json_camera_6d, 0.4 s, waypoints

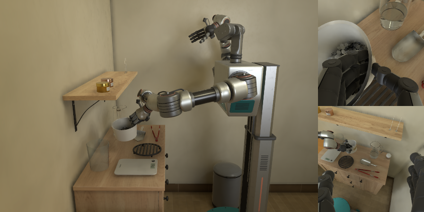R 262 -460 1758, -81 58 -6, -32 -36 87, 126, tips 0 -75 145, 23 74 147, 0 74 147, -23 74 147. L -151 106 1583, -54 58 61, 72 -4 69, 0, tips 0 7 141, 23 -11 146, 0 -8 145, -23 -8 145. Base. Camera 677, -1 -97 -26
{"right": {"position": [0.262, -0.460, 1.758], "rotation": [-0.485, -0.730, -0.481, -0.319, -0.364, 0.875], "gripper": 0.126, "thumb": [0.000, -0.075, 0.145], "index": [0.023, 0.074, 0.147], "middle": [0.000, 0.074, 0.147], "ring": [-0.023, 0.074, 0.147]}, "left": {"position": [-0.151, 0.106, 1.583], "rotation": [-0.423, -0.813, 0.400, 0.725, -0.039, 0.688], "gripper": 0.000, "thumb": [0.000, 0.007, 0.141], "index": [0.023, -0.011, 0.146], "middle": [0.000, -0.008, 0.145], "ring": [-0.023, -0.008, 0.145]}, "base": [0.000, 0.000, 0.000]}

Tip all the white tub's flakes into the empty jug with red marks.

{"right": {"position": [0.261, -0.460, 1.758], "rotation": [-0.486, -0.729, -0.481, -0.318, -0.365, 0.875], "gripper": 0.126, "thumb": [0.000, -0.075, 0.145], "index": [0.023, 0.074, 0.147], "middle": [0.000, 0.074, 0.147], "ring": [-0.023, 0.074, 0.147]}, "left": {"position": [-0.187, 0.101, 1.542], "rotation": [-0.556, -0.820, 0.137, 0.641, -0.318, 0.699], "gripper": 0.000, "thumb": [0.000, -0.014, 0.129], "index": [0.023, 0.006, 0.138], "middle": [0.000, 0.004, 0.140], "ring": [-0.023, 0.002, 0.140]}, "base": [0.000, 0.000, 0.000]}
